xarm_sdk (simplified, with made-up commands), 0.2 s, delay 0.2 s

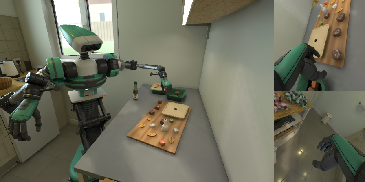R 520 -349 177, 0 -1 -100, 78 -63 0, 40, tips 15 19 124, 21 74 125, 4 74 126, -12 75 122, -27 77 109. L 347 560 86, 6 9 -99, -93 36 -2, 32, tips 15 -15 124, 15 -79 126, 7 -44 74, -10 -41 66, -22 -39 59. Base. Camera 1139 -245 540, -78 51 -36, 55 84 0
right.set_servo_cartesian([520.4, -348.8, 177.0, 179.7, 0.2, 51.0])
right.set_gripper_position(350)
right.move_thumb(15.2, 19.5, 124.2)
right.move_index(21.0, 73.9, 125.2)
right.move_middle(4.2, 74.2, 125.7)
right.move_ring(-12.4, 74.9, 121.5)
right.move_little(-27.3, 77.3, 109.3)
left.set_servo_cartesian([346.8, 559.6, 86.0, -178.7, 6.0, -110.9])
left.set_gripper_position(282)
left.move_thumb(14.7, -14.7, 124.2)
left.move_index(15.1, -79.4, 125.5)
left.move_middle(6.6, -43.6, 74.5)
left.move_ring(-10.2, -40.5, 66.0)
left.move_little(-21.5, -39.5, 59.0)
base.move(0.0, 0.0, 0.0)

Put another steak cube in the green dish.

right.set_servo_cartesian([520.3, -349.0, 176.9, 179.7, 0.2, 50.9])
right.set_gripper_position(353)
right.move_thumb(14.7, 18.8, 124.4)
right.move_index(20.9, 74.3, 126.0)
right.move_middle(4.2, 74.1, 125.7)
right.move_ring(-12.4, 75.2, 121.5)
right.move_little(-27.6, 77.3, 109.3)
left.set_servo_cartesian([342.6, 525.7, 86.6, -179.0, 12.8, -127.0])
left.set_gripper_position(285)
left.move_thumb(14.8, -14.9, 125.0)
left.move_index(15.1, -79.6, 125.6)
left.move_middle(6.5, -43.7, 74.5)
left.move_ring(-10.2, -40.6, 66.2)
left.move_little(-20.8, -39.9, 58.3)
